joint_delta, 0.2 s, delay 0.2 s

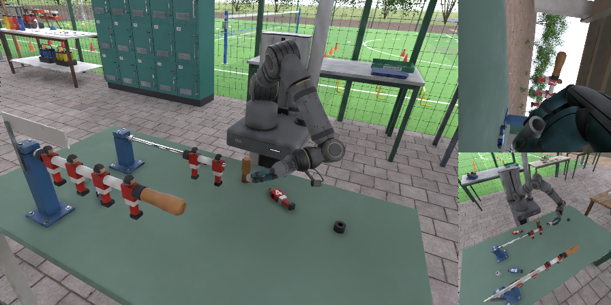R joints -29 48 23 96 93 -95 -88, 462 158 118, 7 -82 -57, 93 -15 33, 13, tips 13 25 105, 17 50 106, 3 51 105. Torso joints 540. Base. Camera 1080 378 560, -78 -40 -48, -47 88 3

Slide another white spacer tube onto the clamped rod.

R501492445595429474425487t502518494i500487495m500496498 B500500500
